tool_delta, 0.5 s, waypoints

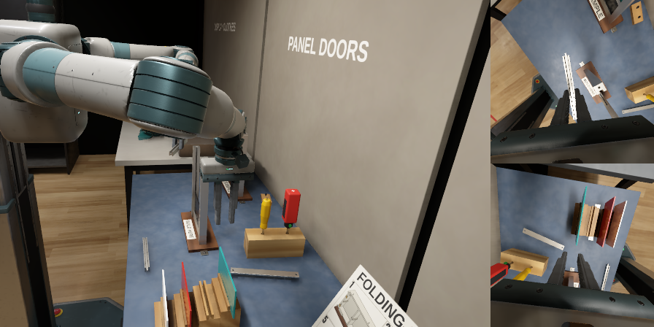R -20 456 783, 1 100 1, -96 1 -28, 26. L -211 382 1145, -6 100 -2, 99 6 -15, 13. Base. Camera 676, 3 35 93, 100 -8 0

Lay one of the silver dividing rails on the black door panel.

R603514546500501500500 L413604460494503452487 B500500500
